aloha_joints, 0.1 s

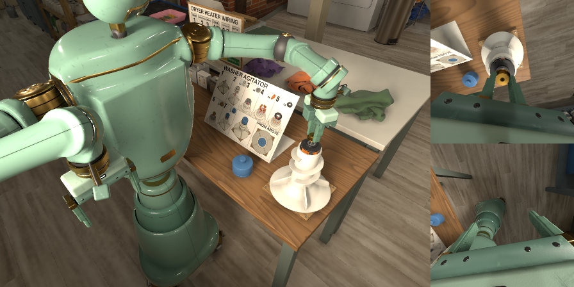R joints 112 64 -90 138 -112 117 -145, 310 -243 369, 0 0 -100, 0 -100 0, 110. L joints 75 58 -65 100 124 -125 141, 475 342 282, 0 2 -100, 85 -52 -1, 27. Torso joints 378. Base. Camera 723 -303 850, -54 49 -68, 70 71 -5
[1.318, 1.014, -1.134, 1.742, 2.158, -2.178, 2.454, 0.24, 1.953, 1.126, -1.563, 2.414, -1.963, 2.036, -2.523, 1.00, 0.378, 0.000, 0.000, 0.000]

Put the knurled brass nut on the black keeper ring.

[1.300, 1.015, -1.130, 1.742, 2.135, -2.160, 2.439, 0.01, 1.953, 1.126, -1.563, 2.413, -1.963, 2.035, -2.523, 1.00, 0.378, 0.000, 0.000, 0.000]
